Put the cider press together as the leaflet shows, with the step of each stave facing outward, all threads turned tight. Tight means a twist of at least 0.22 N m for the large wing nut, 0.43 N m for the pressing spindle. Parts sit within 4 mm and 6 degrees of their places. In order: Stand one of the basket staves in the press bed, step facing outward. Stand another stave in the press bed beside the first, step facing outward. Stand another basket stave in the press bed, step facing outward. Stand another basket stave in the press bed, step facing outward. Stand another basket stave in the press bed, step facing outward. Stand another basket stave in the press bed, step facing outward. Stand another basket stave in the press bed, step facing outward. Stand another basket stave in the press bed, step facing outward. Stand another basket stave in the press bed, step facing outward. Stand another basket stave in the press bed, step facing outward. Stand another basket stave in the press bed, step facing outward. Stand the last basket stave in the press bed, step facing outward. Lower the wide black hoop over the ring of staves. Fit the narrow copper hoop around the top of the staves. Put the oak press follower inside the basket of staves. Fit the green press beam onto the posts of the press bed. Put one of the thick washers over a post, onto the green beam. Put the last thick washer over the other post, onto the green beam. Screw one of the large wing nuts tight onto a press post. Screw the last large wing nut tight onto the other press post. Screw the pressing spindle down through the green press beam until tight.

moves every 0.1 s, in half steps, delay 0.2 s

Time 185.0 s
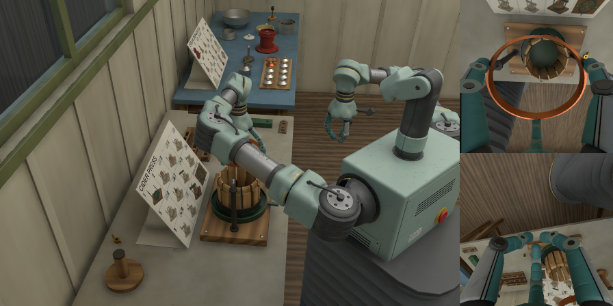C536 R589717568500600500423500436014t500485647i513508647m486508647e654677583 L502720559501600499461502592142t500585644i574458644m428459646e487656490

hold
L499496494503500500500
hold
L500496497
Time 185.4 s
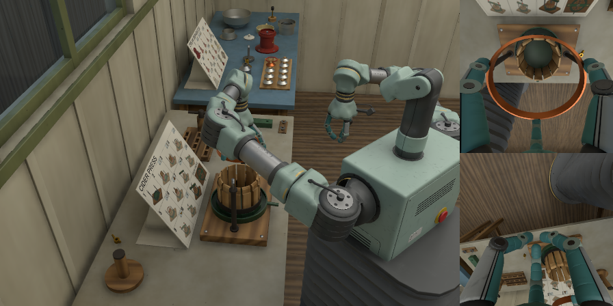C536 R589717568500600500423500436014t500485647i513508647m486508647e654677583 L502720563500600499463501593142t500585644i574458644m428459646e490656493

hold
hold
B502500499
B505500498
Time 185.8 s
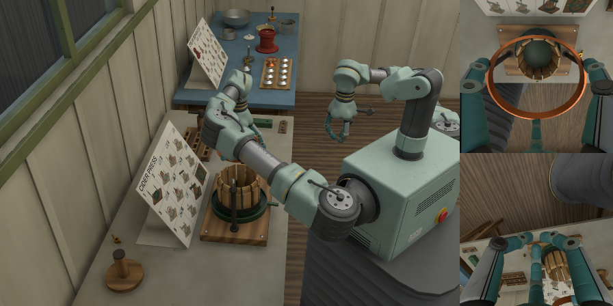C536 R589717568500600500423500436014t500485647i513508647m486508647e654677583 L502720563500600500463500593142t500585644i574458644m428459646e489656493

B507501497
hold
hold
hold
